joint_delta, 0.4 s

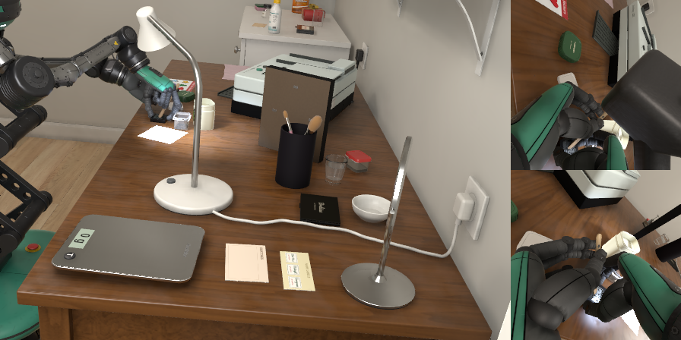R joints 46 2 -65 90 -1 -91 65, 484 91 15, 0 -4 -100, 100 -4 0, 37, tips 15 20 124, 24 72 125, 6 71 125, -10 43 56, -22 42 51. L joints -13 1 -13 120 -31 -34 145, 505 138 70, 87 -49 -5, -39 -74 55, 0, tips 15 -42 124, 23 -55 125, 6 -52 125, -11 -43 56, -22 -42 51. Torso joints 220. Base. Camera 737 -1382 529, 1 91 -41, 100 3 9

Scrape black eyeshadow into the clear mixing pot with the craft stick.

R500499500498502500499485t502521495i499490497m500490497r500500501l500500500 L506510508498515500496500t498482493i498511496m500505497r500500500l500500500 B500500500
